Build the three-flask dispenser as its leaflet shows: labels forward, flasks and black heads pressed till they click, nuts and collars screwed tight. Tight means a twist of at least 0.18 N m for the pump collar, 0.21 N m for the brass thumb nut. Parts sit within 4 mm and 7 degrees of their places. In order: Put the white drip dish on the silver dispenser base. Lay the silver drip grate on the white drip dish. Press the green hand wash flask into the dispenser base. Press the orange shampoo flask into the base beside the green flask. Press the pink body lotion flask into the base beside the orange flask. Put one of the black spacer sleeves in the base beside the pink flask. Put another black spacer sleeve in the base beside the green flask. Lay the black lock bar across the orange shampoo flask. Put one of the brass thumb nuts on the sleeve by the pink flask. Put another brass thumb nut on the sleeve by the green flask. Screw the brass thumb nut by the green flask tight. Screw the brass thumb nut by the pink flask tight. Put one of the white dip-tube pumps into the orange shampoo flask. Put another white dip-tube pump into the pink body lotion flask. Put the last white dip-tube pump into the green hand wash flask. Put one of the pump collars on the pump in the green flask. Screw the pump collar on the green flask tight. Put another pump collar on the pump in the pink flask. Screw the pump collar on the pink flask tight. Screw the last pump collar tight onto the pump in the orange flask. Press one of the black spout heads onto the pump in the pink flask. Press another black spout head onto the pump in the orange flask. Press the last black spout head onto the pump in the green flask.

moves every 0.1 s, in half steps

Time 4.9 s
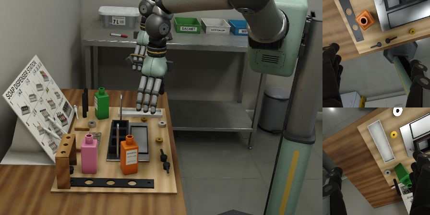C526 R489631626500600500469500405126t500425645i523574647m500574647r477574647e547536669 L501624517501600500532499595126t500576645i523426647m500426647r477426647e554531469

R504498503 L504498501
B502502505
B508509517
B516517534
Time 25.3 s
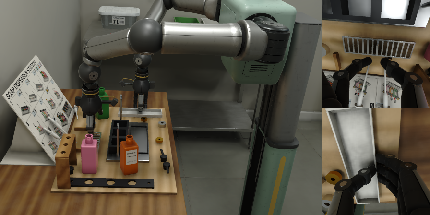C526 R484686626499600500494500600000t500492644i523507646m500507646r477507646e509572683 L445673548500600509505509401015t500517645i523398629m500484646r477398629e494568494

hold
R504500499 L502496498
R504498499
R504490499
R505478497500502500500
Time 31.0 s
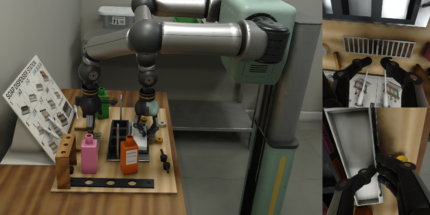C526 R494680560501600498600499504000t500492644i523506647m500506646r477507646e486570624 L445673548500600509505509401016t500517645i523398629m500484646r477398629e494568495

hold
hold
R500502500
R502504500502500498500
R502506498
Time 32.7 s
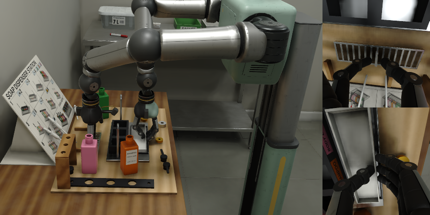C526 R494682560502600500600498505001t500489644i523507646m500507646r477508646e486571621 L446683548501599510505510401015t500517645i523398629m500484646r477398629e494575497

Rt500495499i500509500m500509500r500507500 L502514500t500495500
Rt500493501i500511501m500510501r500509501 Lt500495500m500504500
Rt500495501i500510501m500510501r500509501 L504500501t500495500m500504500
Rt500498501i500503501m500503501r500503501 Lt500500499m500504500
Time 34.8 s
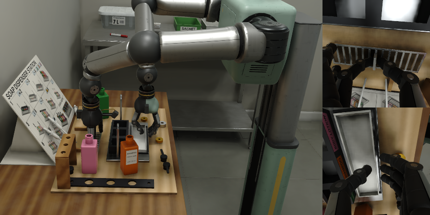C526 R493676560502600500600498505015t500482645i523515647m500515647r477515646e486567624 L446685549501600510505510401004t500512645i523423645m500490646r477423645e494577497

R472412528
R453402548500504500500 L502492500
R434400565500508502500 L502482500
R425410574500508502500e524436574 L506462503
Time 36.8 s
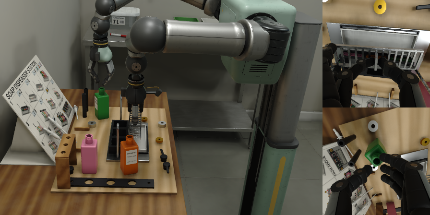C526 R443646608500600500599500489014t500483645i523515647m500515647r477515646e495548656 L486668560501600510505510401003t500512645i523423645m500492646r477423645e496566487

L525540506
L514520502
hold
Lt500485493m500515493
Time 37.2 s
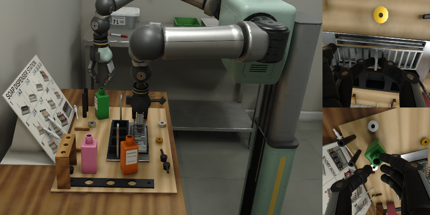C526 R443646608500600500599500489014t500483645i523515647m500515647r477515646e495548656 L489674561501600510505510401003t500512645i523423645m500492646r477423645e495571488

L502496498
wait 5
Rt500497501i500504501m500503501r500504502
Rt500483505i500518504m500517505r500518504
R504498499t500462505i500559499m500538505r500558499
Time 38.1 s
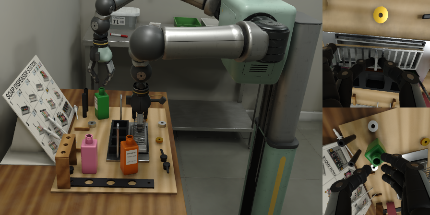C526 R443646608500600500599500489023t500479647i523521648m500520649r477521649e495548656 L489674561501600510505510401003t500512645i523423645m500492646r477423645e495571488

Rt500452501i500568491m500549500r500568491
Rt500458496i500557484m500541495r500557484
R502498498t500471493m500524494
Ri500513492r500513492
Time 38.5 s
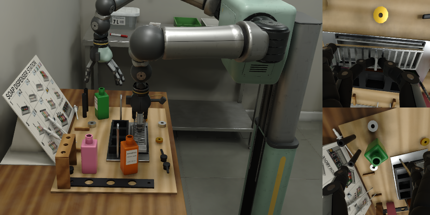C526 R443646608500600500599500489120t500432648i523591638m500570648r477590638e495548656 L489674561501600510505510401003t500512645i523423645m500492646r477423645e495571488

Rt500492497i500511491r500512491
Ri500509493
Rt500502500m500497500 L502500498
Rt500507500m500493500 L502504498498502500500
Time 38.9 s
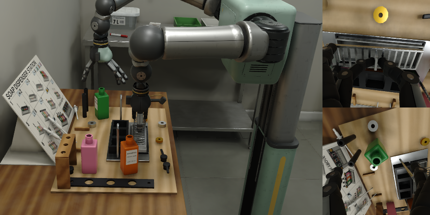C526 R443646608500600500599500489126t500426645i523602630m500572647r477602630e495548656 L489674561501600510505510401003t500512645i523423645m500492646r477423645e495571488

Rt500510500m500491500r500501499 L500512498496502497500
Rt500510499m500491499 L498520500497502495500e495508520
Rt500502500m500496501r500499500 L498522498497502495500
Rt500496500m500501500r500500499 L502522498
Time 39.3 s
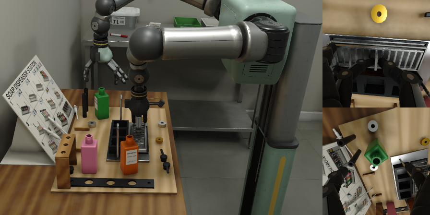C526 R443646608500600500599500489108t500436645i523603629m500562647r477602630e495549656 L489678561504600507504507400003t500512645i523423645m500492646r477423645e495572491

Rt500499500m500498500r500501499 L502518498
Rt500503499 L502514498m500514494
Rt500505499
Rt500505501m500494501r500499502 L502510498
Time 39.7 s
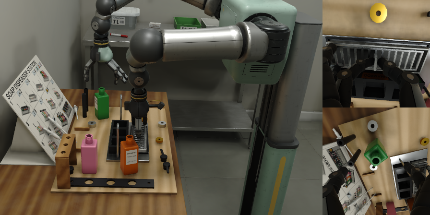C526 R444646608500600500599500489106t500436645i523603629m500560647r477603629e495548656 L489680561504600507504507400003t500511645i523423645m500491646r477422645e495574492

Rt500499500m500500499r500500501
Rt500499500m500499500 Lt500487494m500518491
Rt500501499m500503499
Rt500503500m500497500 Lt500489495i500497499m500516493r500499500
Rt500506500m500493500 Lt500495498i500490495m500508497r500490495
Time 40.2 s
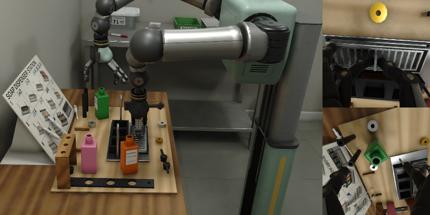C526 R444646608500600500599500489103t500438645i523603629m500558647r477602629e495549656 L489680561504600507504507400003t500511645i523422645m500491646r477422644e495574492

Rt500508500m500490500 L502510500t500502500i500482490m500498500r500485492
Rt500511500m500489500 L502510498500502500500t500505500i500485491m500495501r500484490
Rt500509500m500489500 L502510498i500487491m500495501r500487491
Rt500507500m500489500 Lt500506501i500490492m500494502r500490492
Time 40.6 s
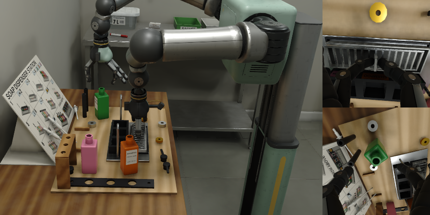C526 R444646608500600500599500489081t500448645i523603629m500546647r477602629e495549656 L489681561504600506503506400005t500513643i523404635m500490645r477405635e495574492

Rt500507500m500489500 Lt500506502m500493503r500493495
Rt500507500m500489500 Lt500506502m500492503
Rt500508500m500488500 Lt500507503m500491504
Rt500509500m500490500 Lm500490504
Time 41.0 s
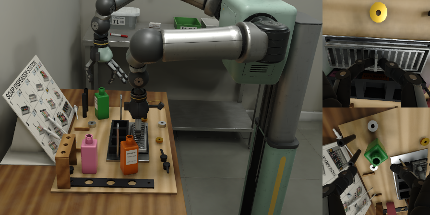C526 R444646608500600500599500489060t500455645i523603629m500532647r477602629e495549656 L489681561504600507503507400006t500513643i523398629m500490644r477397629e495574492

Rt500509500m500495500 Lt500508503m500489504
Rt500510500m500496500 Lt500508503m500488504
Rt500511500 Lt500509504
Rt500504500 Lm500487505
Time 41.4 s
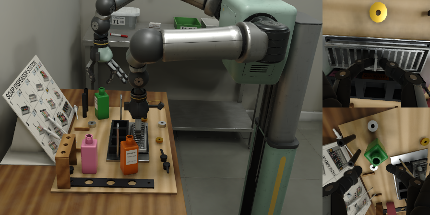C526 R444646608500600500599500489043t500465645i523603629m500526647r477602629e495549656 L489681561504600507503506400010t500517645i523398629m500489645r477398629e495574492

Rt500504499i500499501m500493498r500499501 Lm500487505
Ri500500499m500499500r500501500 Lm500486505
Rt500505500m500501501 Lm500485505
Rt500505499i500500499m500496499r500499501 Lm500484505
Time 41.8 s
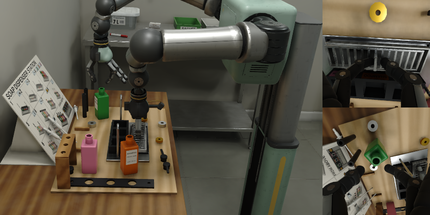C526 R444646608500600500599500489037t500469645i523600631m500524646r477603629e495549656 L489681561504600507503507400010t500517645i523398629m500489645r477398629e495574492

Rt500501500m500502500r500499500
Rt500501500i500504497m500502500 Lm500483506
Rr500502498 Lm500482506
Rt500501500r500502498 Lm500481506
